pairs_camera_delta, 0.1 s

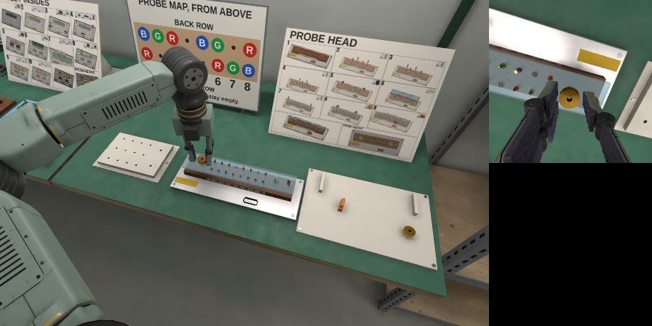R -113 -21 716, 1 63 78, -100 -2 2, 30. Base. Camera 621, -1 -63 -77

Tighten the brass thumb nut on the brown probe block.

position x=+0 y=+1 z=+2 rotation rx=-0.2 ry=-17.4 rz=-21.3 | base forward=+0 left=+0 turn_left=+0.0
